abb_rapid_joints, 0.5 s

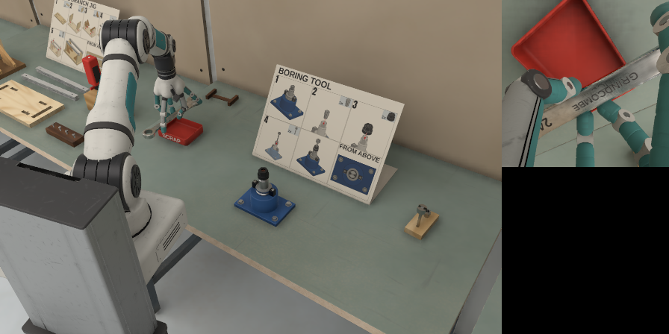R joints -21 60 64 0 57 -58, 700 246 897, 0 -1 -100, 19 98 -1, 24, tips 0 -20 147, 89 -29 145, 12 16 146, -12 16 146, -100 -33 140. Torso joints 731. Base. Camera -519 -583 1864, 70 32 -64, 38 -92 -5
MoveAbsJ [-21.1,59.8,63.6,-0.3,56.7,-57.9], vmax, fine, tool0;
g_MoveTo 24.2;
Set_thumb [0.0,-20.3,146.5];
Set_index [89.2,-29.0,144.9];
Set_middle [12.1,16.2,146.2];
Set_ring [-11.8,15.9,146.2];
Set_little [-99.9,-32.7,140.0];
Set_torso [730.7];
Set_base [0.0,0.0,0.0];

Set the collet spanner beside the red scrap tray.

MoveAbsJ [-21.1,60.2,63.7,-0.2,55.8,-57.9], vmax, fine, tool0;
g_MoveTo 9.5;
Set_thumb [1.0,-8.9,140.5];
Set_index [89.3,-29.0,144.9];
Set_middle [10.6,6.7,142.0];
Set_ring [-10.4,7.4,142.0];
Set_little [-100.6,-32.7,139.8];
Set_base [0.0,0.1,0.0];
